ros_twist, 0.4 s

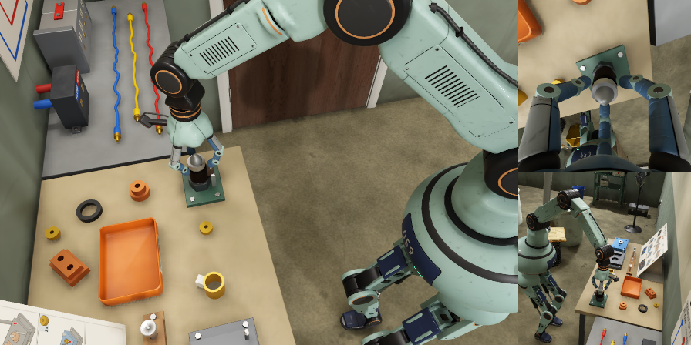R 496 -272 98, 0 0 -100, -75 -66 0, 48, tips 0 -32 147, 28 16 146, -28 16 146. Base. Camera 483 319 794, -13 -60 -79, -98 22 0

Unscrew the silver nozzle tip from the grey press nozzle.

twist: {linear: {x: 0.000, y: 0.000, z: 0.000}, angular: {x: 0.00, y: 0.00, z: -1.13}}
gripper: {position: 0.033}
thumb: {thumb_x: 0.000, thumb_y: 0.010, thumb_z: 0.000}
index: {index_x: -0.008, index_y: -0.004, index_z: 0.000}
middle: {middle_x: 0.004, middle_y: -0.003, middle_z: 0.000}
cmd_vel: {linear: {x: 0.000, y: 0.000}, angular: {z: 0.000}}
